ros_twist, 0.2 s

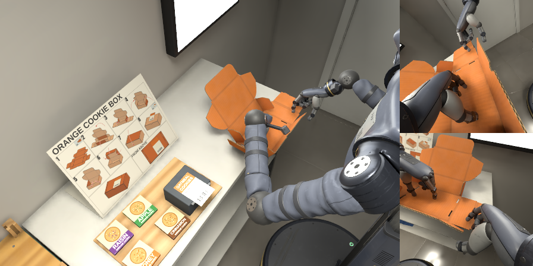R 343 -287 873, 3 46 -89, 100 -8 0, 36, tips 15 12 124, 15 82 125, 6 43 74, -10 41 66, -22 39 60. L 429 -107 867, -1 -1 -100, -14 99 -1, 44, tips 15 -4 125, 15 -82 126, 6 -43 74, -9 -40 66, -21 -39 60. Base. Camera 156 757 1962, 35 -53 -78, -85 -53 -2

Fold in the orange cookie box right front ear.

right_twist: {linear: {x: 0.100, y: 0.044, z: 0.008}, angular: {x: 0.00, y: 0.00, z: 0.00}}
right_gripper: {position: 0.036}
right_thumb: {thumb_x: 0.000, thumb_y: 0.000, thumb_z: 0.000}
right_index: {index_x: 0.000, index_y: 0.000, index_z: 0.000}
right_middle: {middle_x: 0.000, middle_y: 0.000, middle_z: 0.000}
right_ring: {ring_x: 0.000, ring_y: 0.000, ring_z: 0.000}
right_little: {little_x: 0.000, little_y: 0.000, little_z: 0.000}
left_twist: {linear: {x: 0.000, y: 0.000, z: 0.000}, angular: {x: 0.00, y: 0.00, z: 0.00}}
left_gripper: {position: 0.041}
left_thumb: {thumb_x: 0.002, thumb_y: -0.023, thumb_z: 0.000}
left_index: {index_x: 0.003, index_y: 0.008, index_z: 0.001}
left_middle: {middle_x: 0.000, middle_y: 0.000, middle_z: 0.000}
left_ring: {ring_x: 0.000, ring_y: 0.000, ring_z: 0.000}
left_little: {little_x: 0.000, little_y: 0.000, little_z: 0.000}
cmd_vel: {linear: {x: 0.000, y: 0.000}, angular: {z: 0.00}}
